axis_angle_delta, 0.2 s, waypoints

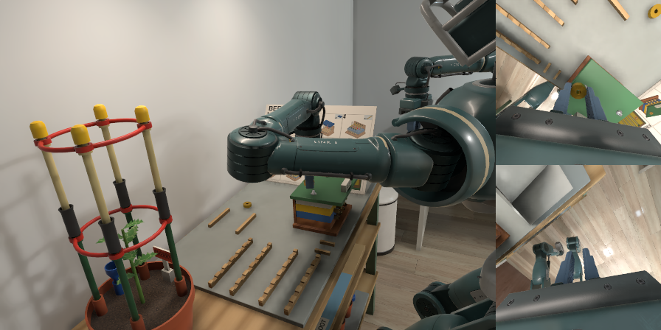R 329 -228 194, 0 1 -100, 3 -100 -1, 18. L 363 211 171, 1 0 -100, 76 -65 0, 28. Base. Camera -236 798 566, 77 -51 -37, -58 -80 -11

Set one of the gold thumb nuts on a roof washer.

right position: 0.1 0.0 0.1; rotation: -0.08 -0.89 0.44 0.6
left position: 0.3 -2.1 0.7; rotation: -0.01 -0.01 1.00 36.6; gripper: 0.0
base: 0.0 0.0 0.0
